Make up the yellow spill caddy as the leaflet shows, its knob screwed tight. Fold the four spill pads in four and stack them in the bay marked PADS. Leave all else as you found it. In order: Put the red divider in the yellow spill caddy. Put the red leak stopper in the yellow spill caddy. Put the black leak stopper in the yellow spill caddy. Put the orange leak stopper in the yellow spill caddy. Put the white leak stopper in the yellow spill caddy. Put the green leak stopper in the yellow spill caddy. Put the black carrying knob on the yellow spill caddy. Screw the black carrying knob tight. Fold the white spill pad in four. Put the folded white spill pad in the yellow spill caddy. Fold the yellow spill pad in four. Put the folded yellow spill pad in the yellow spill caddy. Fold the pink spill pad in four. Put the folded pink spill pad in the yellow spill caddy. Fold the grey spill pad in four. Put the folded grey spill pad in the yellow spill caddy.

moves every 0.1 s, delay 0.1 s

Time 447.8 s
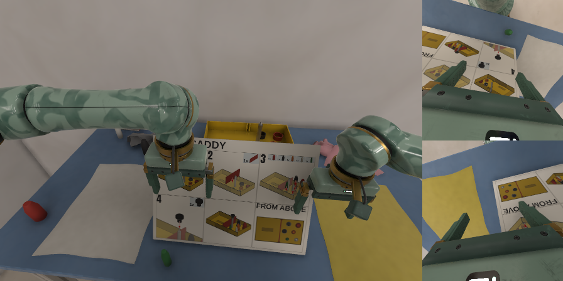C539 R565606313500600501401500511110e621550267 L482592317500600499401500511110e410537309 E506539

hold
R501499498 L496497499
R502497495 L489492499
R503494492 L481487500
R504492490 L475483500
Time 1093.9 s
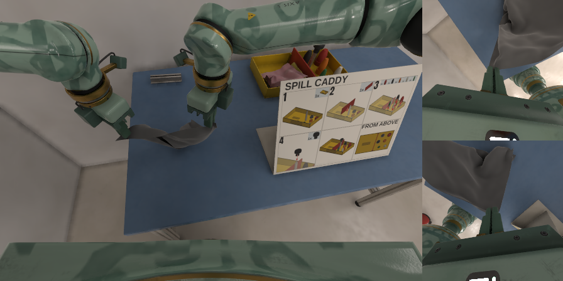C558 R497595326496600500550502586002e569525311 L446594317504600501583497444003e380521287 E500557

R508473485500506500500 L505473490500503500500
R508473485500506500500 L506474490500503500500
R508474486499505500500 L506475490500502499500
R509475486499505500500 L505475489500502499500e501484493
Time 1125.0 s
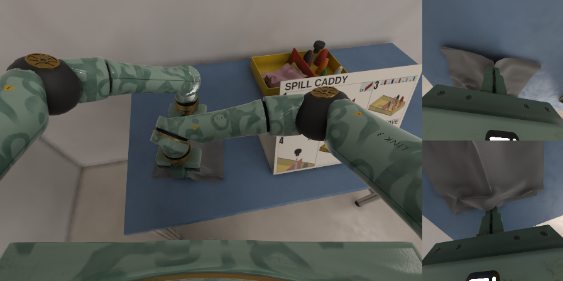C558 R477639310500600500599500489003e546565306 L481638343499598482600500493004e432552311 E500557

L500495500
hold
R500500500
hold
hold
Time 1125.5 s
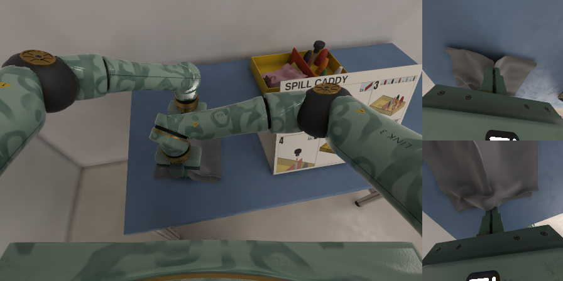C558 R477637310501600500600500490003e547563306 L481637344498598482600500492004e432551311 E500557

hold
hold
L501500499
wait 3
R500494499 L500494500
R500489499500499500500 L500488500
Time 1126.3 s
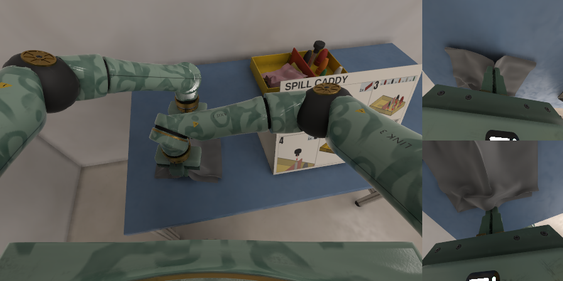C558 R477637310501600500600499490003e547563306 L481637343498598482600500492004e432551311 E500557

R501486500 L500485501
R501484500500499500500 L499485501500499500500
R501483500499498500500 L499483501e497486502
R500482499 L500482500
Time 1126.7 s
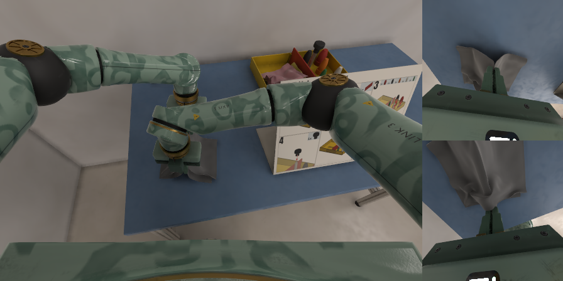C558 R477631310500600500600500491003e548560308 L481631344499598483600500493004e430548312 E500557

R500481500500499500500 L500480500500499500500
R500480500500499500500 L499479501
R500480500500498500500 L499479501499499500500
R501480501 L500480501
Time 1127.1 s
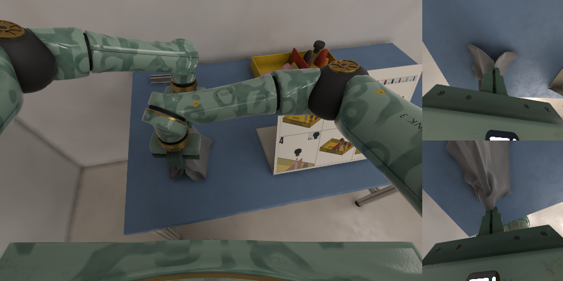C558 R477622310500600500600500494003e548555309 L481621344499598483600500494004e428541312 E500557

R501480501500499500500 L500480502500499500500
R501480502500498500500 L500480502500498500500
R502481502 L499481502500498500500
R502481503500498500500 L500481503500498500500
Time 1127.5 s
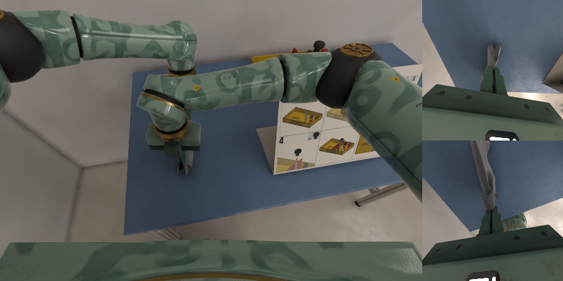C558 R478614311500600500600500496003e549549310 L481614345499598482600500496004e427536312 E500557

R502483503 L500482503e500487499
R502484502499499500500 L500484503500498500500e502487500
R502486502499498500500 L500486502
R501488502 L500488502500499500500
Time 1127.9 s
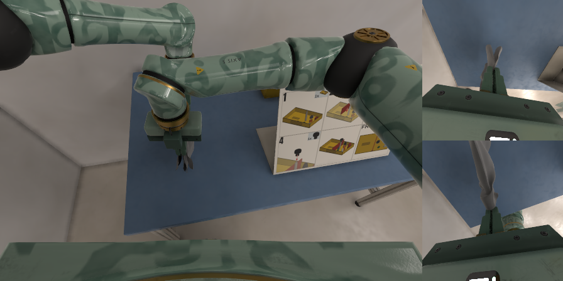C558 R478606312500600499600500499003e551544311 L480606347500598482600500499004e427531312 E500557

R501493501 L500493501
L500497500
hold
hold
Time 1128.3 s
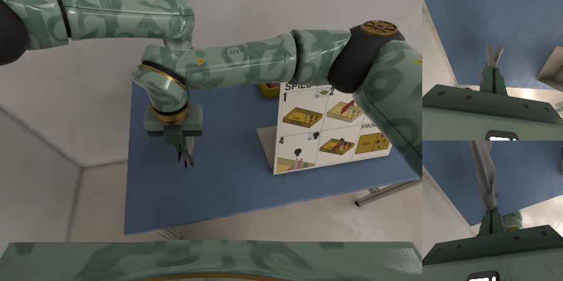C558 R479604313500600499600500500003e551542311 L480603347500598482600500499004e427529312 E500557

hold
hold
hold
hold
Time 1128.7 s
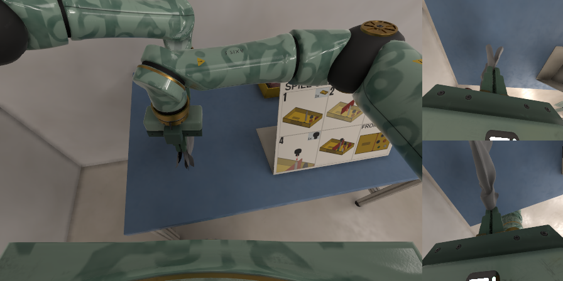C558 R479604313500600499600500500003e551542311 L480603347500598482600500499004e427529312 E500557

hold
hold
hold
hold
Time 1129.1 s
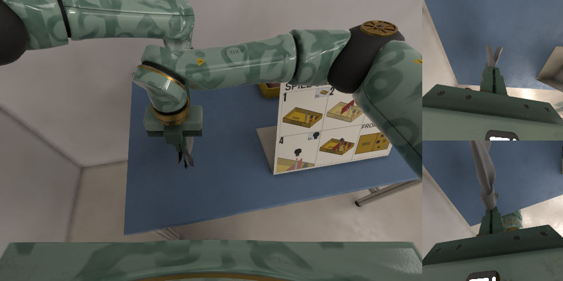C558 R479604313500600499600500500003e551542311 L480603347500598482600500499004e427529312 E500557

hold
hold
hold
hold
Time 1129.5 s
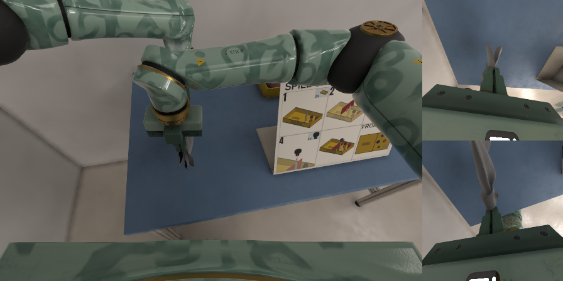C558 R479604313500600499600500500003e551542311 L480603347500598482600500499004e427529312 E500557

hold
hold
hold
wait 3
R503496503501497499500 L499496503500496499500
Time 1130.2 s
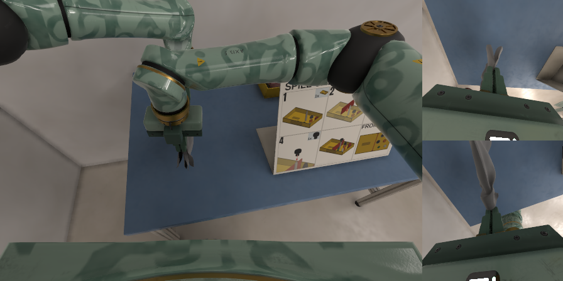C558 R479604313500600499600500500003e551542311 L480603347500598482600500499004e427529312 E500557

R506492506501493499500 L498492506500493498500
R507490508500492498500 L497490507500492498500
R508490508500492497500 L497490507500492498500
R508490509500491497500 L497490508501491498500
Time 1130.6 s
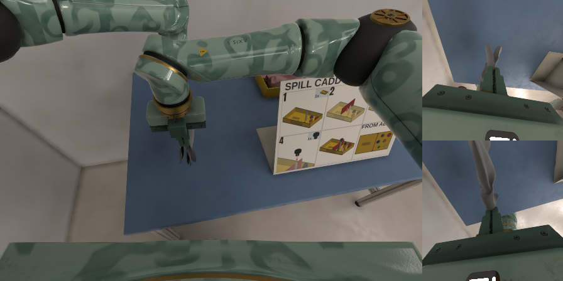C558 R481601316502600500600498509003e552539312 L480600350504598482600497509004e425528312 E500557

R509489510500490498500 L498490508501490497500
R510489511501490498500 L498489508500490497500
R510488512501490497500 L497488509500490497500
R510488513501489496500 L497488509501489497500
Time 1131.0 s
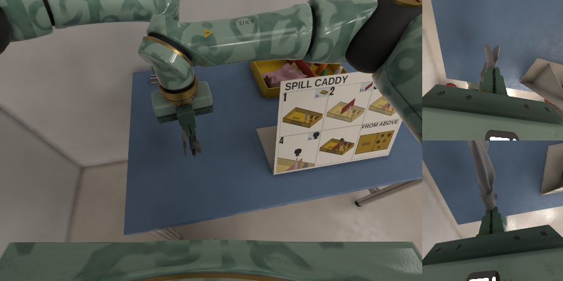C558 R486596321506600502597494524003e554533312 L479595353511598484597493524004e423527311 E500557

R511488514501489497500 L498488509502489497500
R511488515501489497500 L498488509502489497500
R512488515502488497500 L498487510502488497500
R512488516502488496500 L498487510502488496500
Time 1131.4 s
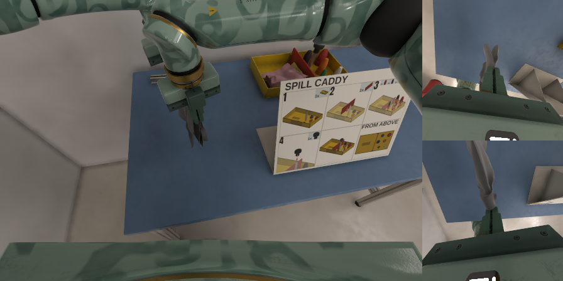C558 R490591327511599504591489540003e555527311 L478590358518598489591488540004e421525311 E500557

R512487517502488496500 L499488510502488496500e496491498
R511488518502487497500 L499488510502487497500
R512488519503487497500 L499488510502487497500
R513489520503487496500 L499489510503487496500
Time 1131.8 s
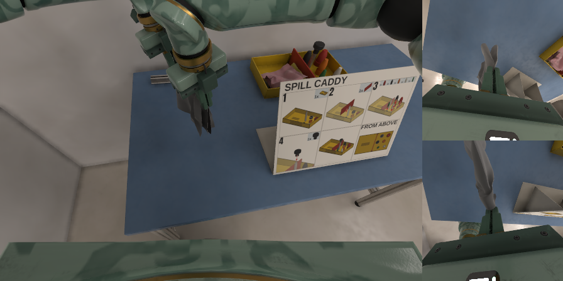C558 R496586335514598510581483556003e557521311 L477586363524597495581482556004e419522310 E500557

R512488521503487496500 L500488510504487496500
R511489521503487497500 L501488509503487497500
R512489521504487497500 L501489510503487497500
R512489521504488497500 L501489510504487497500
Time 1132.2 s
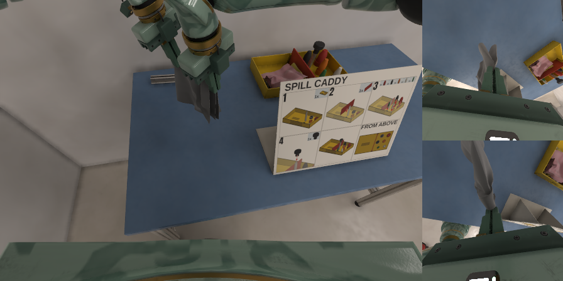C558 R501582344517597517567476570003e559516310 L477581367529595505567476570004e416520309 E500557

R511490522504488497500 L501490510504488497500
R511490522504487498500 L502490509504488497500
R511490522504487498500e509499499 L503490510504487497500e501488497
R511491522504488498500 L504490510505488498500e502488497
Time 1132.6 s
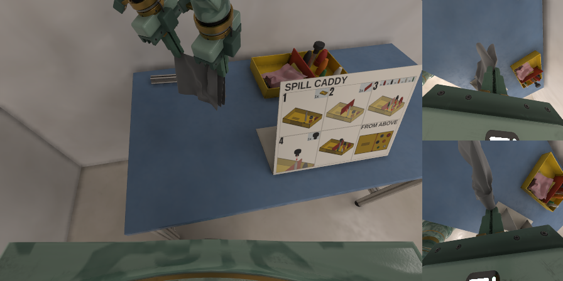C558 R506577354517595526552469580003e561513309 L478577372532593516552469580004e415517307 E500557

R510491523505488498500 L504490509505488498500e503489498
R509491523505488498500 L504490509504488498500e503490497
R509492522505488498500 L504491508504489498500
R510492522505489499500 L504492509505489498500
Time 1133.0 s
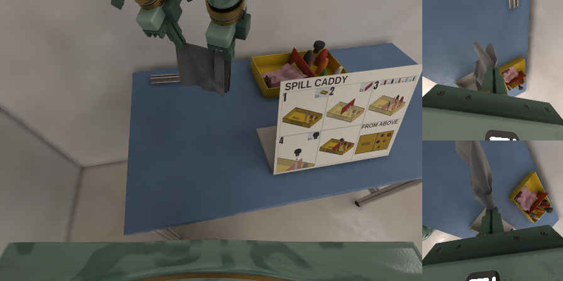C558 R511573364514593535535462586003e564512308 L480572376530591528535462586004e416511306 E500557

R509492522505489499500 L505492509505489499500
R508493521504489499500 L506493508504489499500
R508493521504490499500 L506492508504490499500
R507494520505491499500 L505494508505491499500
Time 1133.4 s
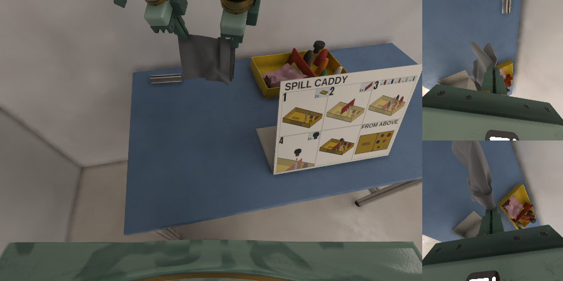C558 R515570374510590543520456588003e567512308 L482569380527588538520456588004e419508306 E500557

R506494519505491500500 L505494508505491499500
R506495517504491500500 L505494507504491500500
R506495517504492500500 L505494507504492500500
R505495516504492500500 L505495507504492500500
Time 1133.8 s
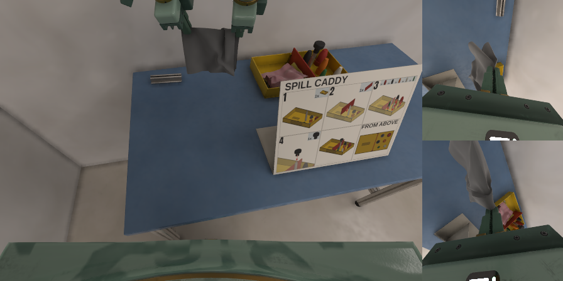C558 R517568381505587549509451587003e570514308 L484567383522586546509451587004e424505305 E500557

R504496514503493500500 L505496506503493500500e509500501
R503497508502496500500 L503497503502496500500
hold
hold
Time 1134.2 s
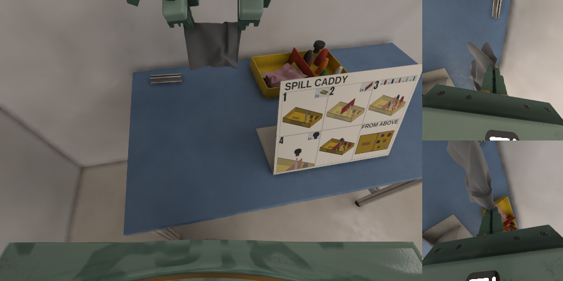C558 R519566387500585553501447585003e571515308 L486566386518583552501447585004e427504306 E500557

hold
hold
hold
B500499500
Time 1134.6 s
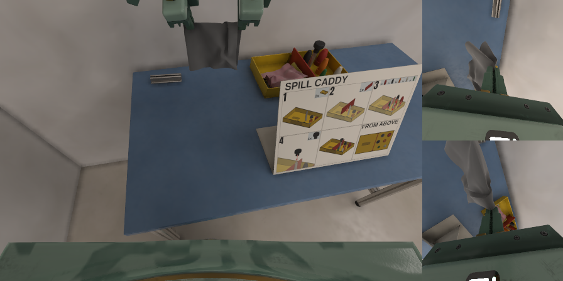C558 R519566387500585553501447585003e571515308 L486566386518583552501447585004e427504306 E500557

B502494502
B504487504
B507479506
B510470509
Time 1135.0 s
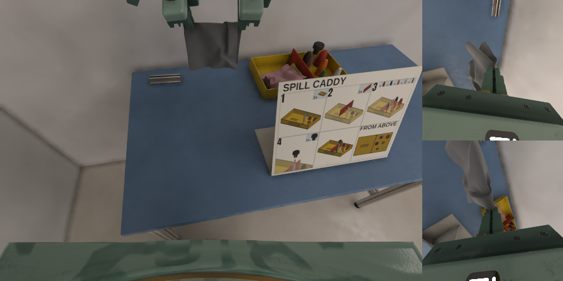C558 R519566387501585553501447585003e571515308 L486566386518583552501447585004e427504306 E500557

B512463512
B514457513
B516451515
B518446517
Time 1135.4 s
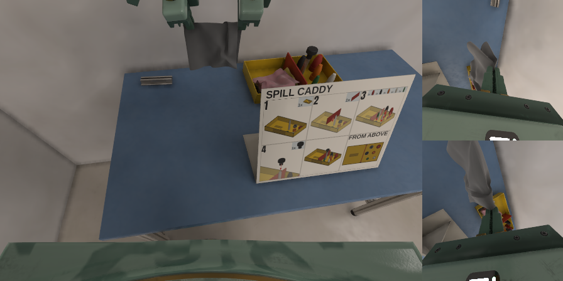C558 R519566387500585553501447585003e570515307 L486566386518583552501447585004e425504305 E500557

B520442518
B521438519
B522435519
B522434520
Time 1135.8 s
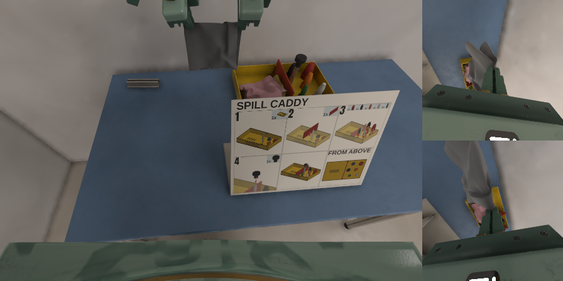C558 R519566387500585553501447585003e572515308 L486566386518583552501447585004e427504306 E500557

B522433520
B522435520
B522436520
B521438519
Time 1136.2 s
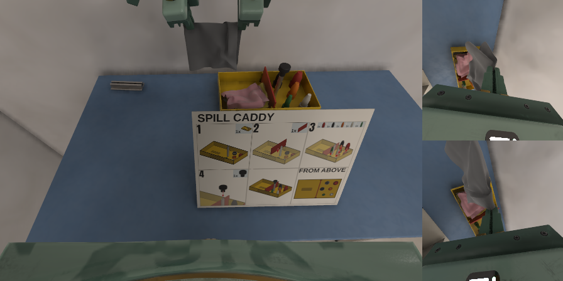C558 R519566387500585553501447585003e568515306 L486566386518583552501447585004e424504305 E500557

B519442518
B517447516
B516451514
B514458513
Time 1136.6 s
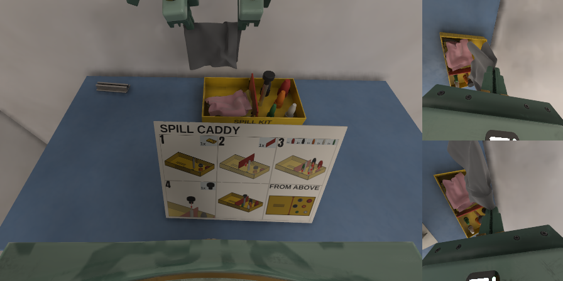C558 R519566387500585553501447585003e569515307 L486566386518583552501447585004e425504305 E500557

B512465511
B509471508
B507479506
B504488504
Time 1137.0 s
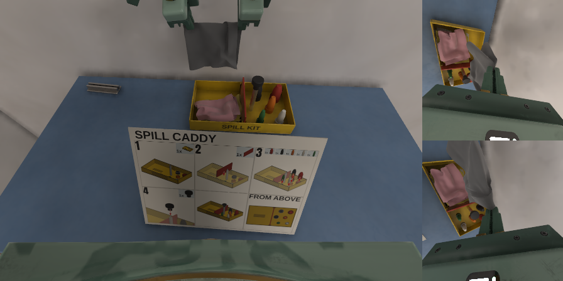C558 R519566387500585553501447585003e570515307 L486566386518584552501447585004e426504305 E500557

hold
hold
hold
hold
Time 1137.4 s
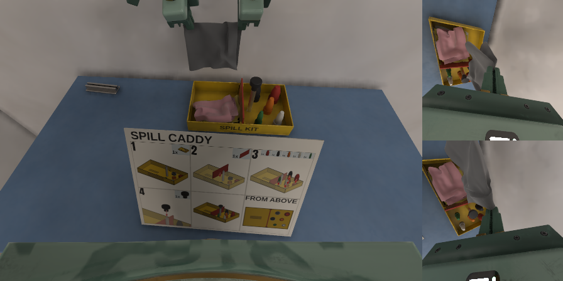C558 R519566387500585553501447585003e572515308 L486566386518583552501447585004e428504306 E500557

hold
hold
hold
hold
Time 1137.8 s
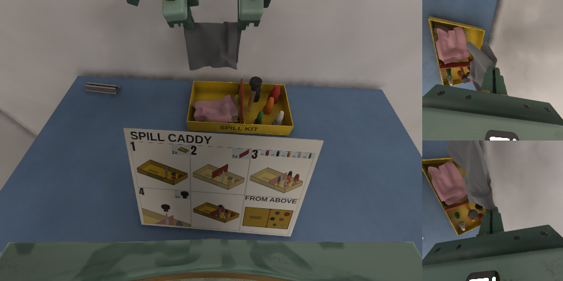C558 R519566387500585553501447585003e571515308 L486566386518583552501447585004e427504306 E500557

hold
hold
hold
hold
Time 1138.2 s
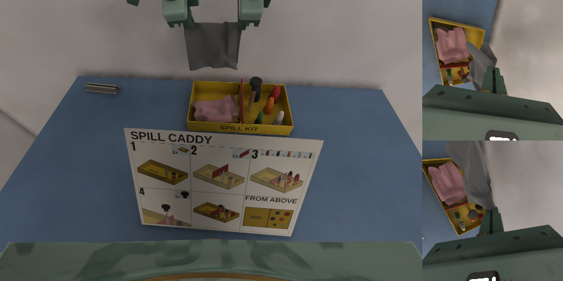C558 R519566387500585553501447585003e571515308 L486566386518583552501447585004e427504306 E500557

hold
hold
hold
hold
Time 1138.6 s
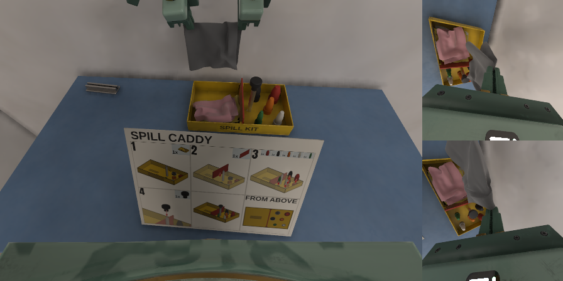C558 R519566387500585553501447585003e571515308 L486566386518583552501447585004e427504306 E500557

hold
hold
hold
hold
hold
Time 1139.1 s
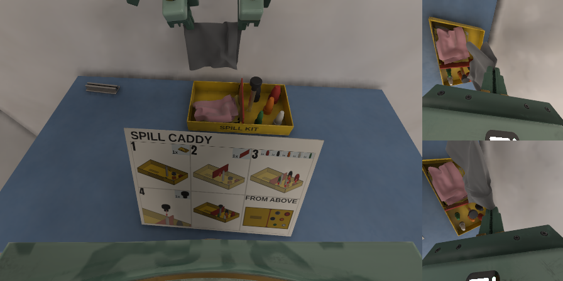C558 R519566387500585553501447585003e571515308 L486566386518583552501447585004e427504306 E500557

hold
hold
R501504502501501499500 L501504502501501499500
R502509504 L502509505501502498500
R502512506501502498500 L502512508501503497500
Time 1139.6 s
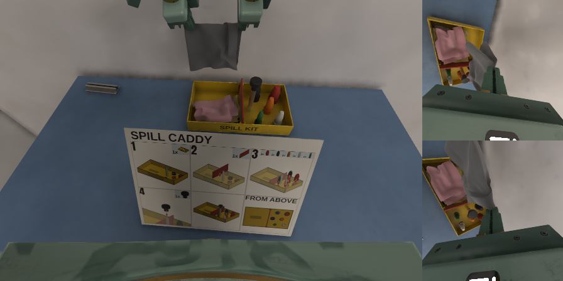C558 R520567388501585553501447584003e571516308 L486567387519583552501446584004e427504306 E500557

R502513507502502498500 L502513508502503497500
R502513507503502498500 L502513508503502497500
R503514507502503498500 L503514508503503498500
R504515507502503498500 L503515508502503498500
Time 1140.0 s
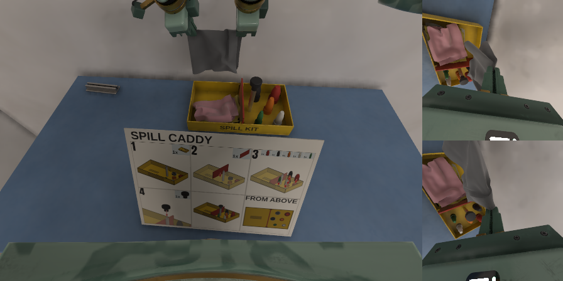C558 R521573391506583555502444583003e569519309 L487573390525581554502444583004e426510308 E500557

R503516507503502498500 L502517509502503497500
R503518507503502498500 L503518509503503497500
R503518508503503498500 L503518508503503498500
R503518507503502499500 L503518508503502498500
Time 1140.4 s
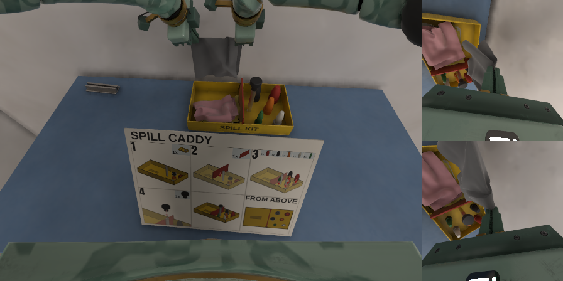C558 R522581395510581558504441581003e566523310 L489581394530578555504441581004e426518310 E500557

R503518507503502499500 L503519508503502498500e504516503
R504519508503502498500 L504519509503502498500e507516503
R503519508503502498500 L503520509503502498500
R503518507504502499500 L503521508504502499500
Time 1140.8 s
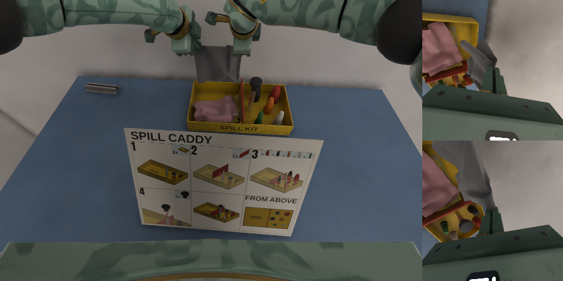C558 R524590398514578561505438578003e563529311 L490589399534575557505438578004e429526312 E500557

R503519506504502499500 L502520507504501499500
R502518505503501499500 L502520505502501499500
R501519502 L502521503501501499500
R501519500 L500522500
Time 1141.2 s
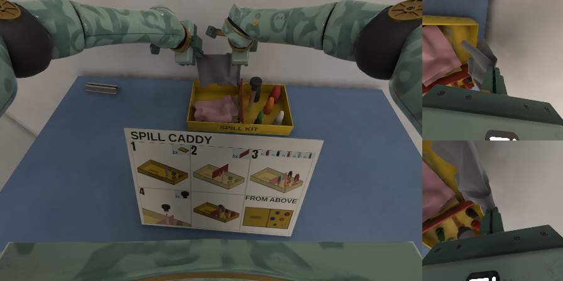C558 R525598401517575564506435576003e560536312 L491599402537572559506435576004e431535313 E500557

R500519497499500500500 L500521497500500500500
R500516494 L499519495499500500500
R499512492498501499500 L500516492498500500500
R499509487497501499500 L499512487497501499500
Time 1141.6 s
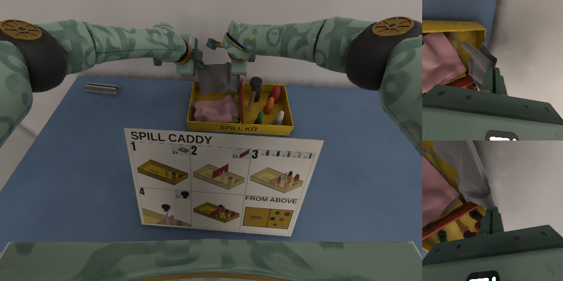C558 R525606400517576563506436576003e559541312 L491608400537572558506436576004e432541313 E500557

R499506482496501499500 L499509483496501499500e492494500
R500504482496501499500 L499505482496501499500e491491500
R499504483496501499500 L500504482496501499500e491493500
R499502484496501499500 L499502484496501499500e490494499
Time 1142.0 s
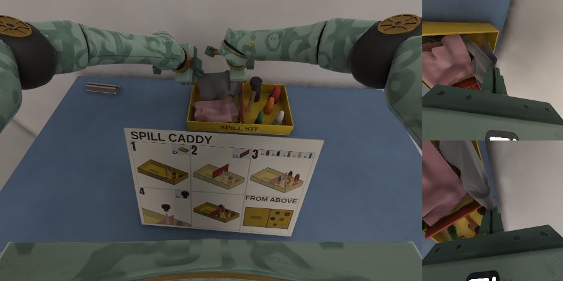C558 R524609393519579558506440580003e560540312 L491611394539575553506440580004e429540313 E500557

R499501486496501499500 L499502485496501500500e493494499
R500501491497501500500 L499501491497500500500e496496499
R500500496
hold
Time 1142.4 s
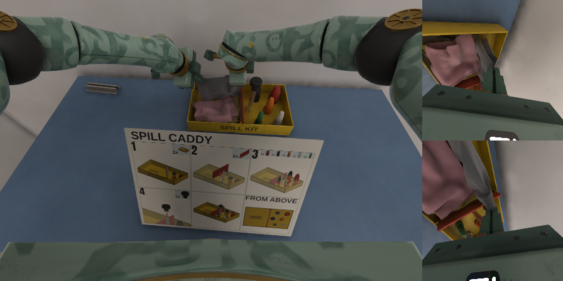C558 R524610388520582554507444582003e562538312 L490612389540577550506444582004e427537312 E500557

hold
L500499499
hold
hold
R500500494497499500500 L500499494497500500500
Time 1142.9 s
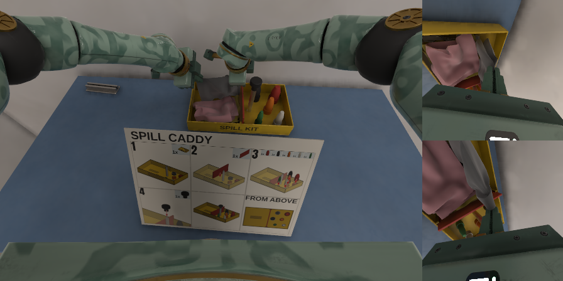C558 R524610388520582554507444583003e562538312 L490612389540577549506444583004e426537312 E500557

R499501487495499500500 L499500487495500500500
R499502483494500501500 L499501483494500500500
R499503482493501501500 L499502482493500501500
R499505482492500500500 L499504482492501501500
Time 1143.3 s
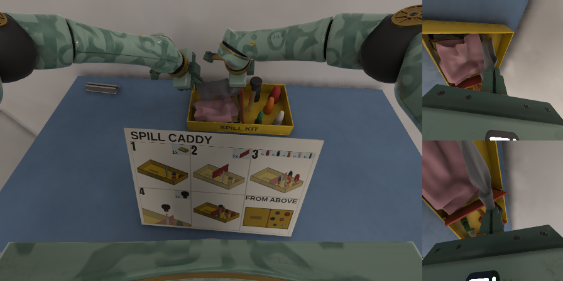C558 R524611384519585549507449586003e563537312 L490613384540580545506449586004e424536312 E500557

R499508482492500500500 L499506482492501500500
R499510482492500501500 L500509482492500500500
R499512482492500501500 L499512482492500501500
R500514484493500500500 L499513483493500501500
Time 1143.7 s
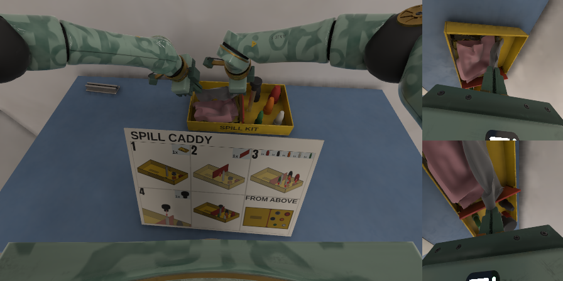C558 R523614376519590539507460591003e565537312 L490616377539585535507460591004e422536312 E500557

R500514485493500500500 L499513485493500500500
R499514486493500501500 L500514486493500500500e502505500
R499513488494500501500 L500513488494500501500
R500512490494500500500 L500512490495500501500
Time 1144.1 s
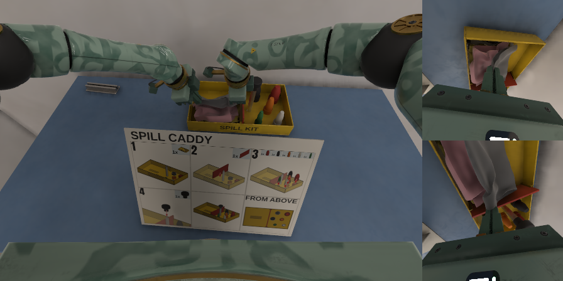C558 R523620370518594529507470595003e565540311 L489622370538589525507470595004e422539312 E500557

R500510492495500500500 L499510492495500500500
R499505495 L499506495
R499501498
hold
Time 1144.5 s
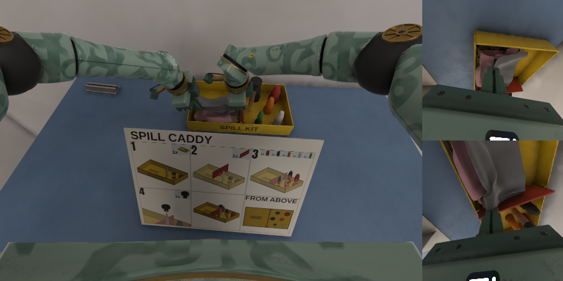C558 R522625367517596523508476597003e564543311 L489626367538590520508476597004e423542311 E500557

hold
R500502499499500500500 L500502499499500500500
R500504498498500500500 L500504498
R500506497 L500505498499500500500
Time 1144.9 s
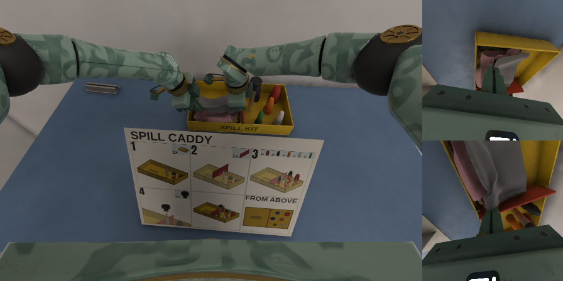C558 R522625366517596522508477597003e564543311 L489627367538591519508477597004e423542311 E500557

R501506497499500500500 L500506498499500501500
R501506498498500500500 L500506498498500501500
R500504498 L500505498
R500502498
